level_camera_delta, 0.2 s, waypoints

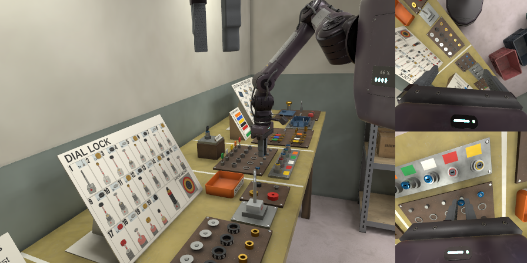R 237 421 1109, 0 100 0, -58 0 -82, 17. L 24 -4 448, 0 100 0, 31 0 -95, 110. Base. Camera 471, -2 27 96, 100 6 0

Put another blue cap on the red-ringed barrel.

R513481494500484500483 L500500500 B500500500
